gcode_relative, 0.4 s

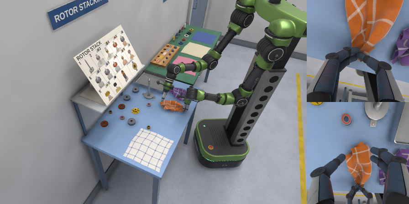R 647 75 98, 18 -10 -98, -30 -95 4, 59, tips 0 -39 145, 12 37 146, -12 38 147. L 486 136 29, 9 -6 -99, -25 -97 3, 0, tips 0 5 142, 12 -5 144, -12 -7 144. Base. Camera 815 1207 1153, -6 -71 -70, -100 6 2

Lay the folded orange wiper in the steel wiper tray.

T1 G91 G1 X-1.5 Y-0.3 Z-14.4 A1.3 B2.7 C2.1 S51.7
T1 M100 (thumb) 0.0 4.3 0.0
T1 M100 (index) 0.0 -3.1 0.0
T1 M100 (middle) 0.0 -3.9 -0.1
